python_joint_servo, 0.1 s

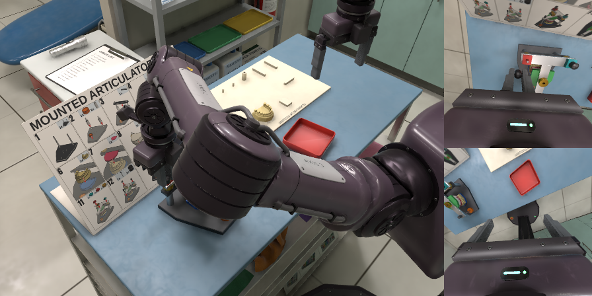R joints 150 3 -104 89 -83 60 172, 373 47 325, 0 0 -100, 0 -100 0, 110. L joints 1 127 -7 110 -71 32 139, 381 461 151, 0 0 -100, 44 -90 0, 15. Torso joints 694. Base. Camera -145 595 791, 62 -32 -72, -44 -90 1
right.servo_j([2.620, 0.046, -1.821, 1.547, -1.442, 1.050, 3.002])
right.gripper.move(0.110)
left.servo_j([0.026, 2.212, -0.122, 1.925, -1.232, 0.561, 2.434])
left.gripper.move(0.015)
torso.move(0.694)
base.move(0.000, 0.000, 0.000)

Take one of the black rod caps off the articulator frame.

right.servo_j([2.619, 0.048, -1.821, 1.549, -1.441, 1.049, 3.003])
left.servo_j([0.173, 2.176, -0.318, 2.020, -1.199, 0.480, 2.409])
left.gripper.move(0.000)
base.move(0.000, 0.000, -0.001)
